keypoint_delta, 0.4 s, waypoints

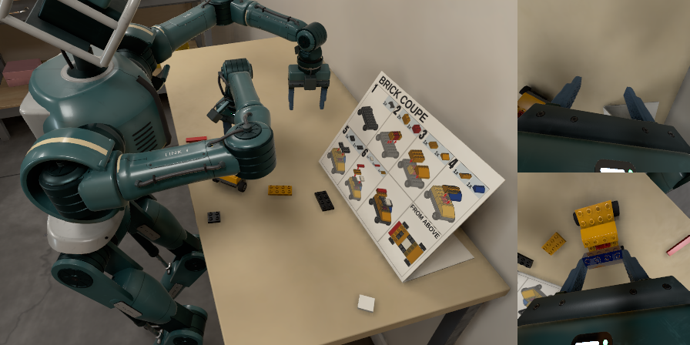R -53 702 861, 1 100 0, -88 1 47, 63. L 133 689 1018, 1 100 1, 100 -1 2, 78. Base. Camera 1661, -1 69 73, 100 1 0

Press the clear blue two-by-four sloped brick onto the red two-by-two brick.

R501503498489501506505498497 L500500500 B500500500
